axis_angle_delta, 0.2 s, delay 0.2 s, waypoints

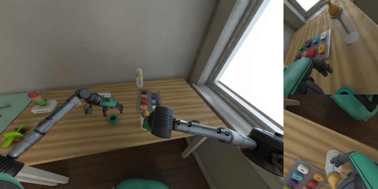R 399 -38 197, 94 1 -34, -34 10 -93, 96, tips 15 -12 123, 24 106 124, 6 107 126, -10 40 66, -22 39 60. L 471 213 76, 0 -1 -100, -43 90 -1, 80, tips 15 1 125, 24 -94 126, 6 -94 125, -10 -40 66, -22 -39 60. Base. Head 4 38. Camera 120 6 573, 74 5 -67, 7 -100 -1

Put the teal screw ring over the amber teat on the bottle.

right position: -0.2 -1.5 -2.6; rotation: -0.63 -0.53 0.56 32.0; thumb: 0.0 0.0 0.0; index: 0.0 0.0 0.0; middle: 0.0 -0.1 -0.1; ring: 0.0 0.1 -0.1; little: 0.0 0.0 0.0
left position: 0.0 -0.1 0.1; rotation: -0.91 0.26 0.33 1.0; gripper: 8.0; thumb: 0.0 0.0 0.0; index: 0.0 0.0 0.0; middle: 0.0 0.0 0.0; ring: 0.0 0.1 -0.2; little: 0.0 0.0 0.0
base: 0.0 0.0 0.0
